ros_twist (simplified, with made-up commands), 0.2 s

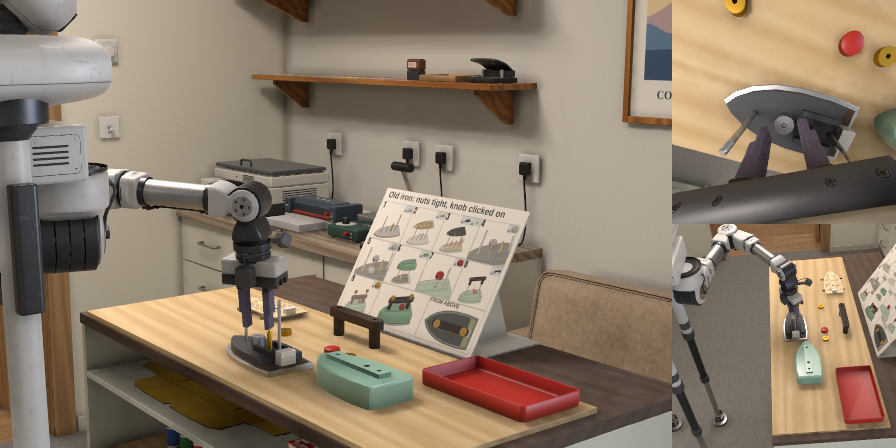R 627 75 81, 9 4 -100, 50 -87 1, 34. Base. Camera -355 -1483 580, 59 79 -17, 80 -60 0

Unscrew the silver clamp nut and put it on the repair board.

twist: {linear: {x: -0.001, y: 0.000, z: -0.041}, angular: {x: 0.00, y: 0.00, z: 0.00}}
gripper: {position: 0.034}
cmd_vel: {linear: {x: 0.000, y: 0.000}, angular: {z: 0.00}}
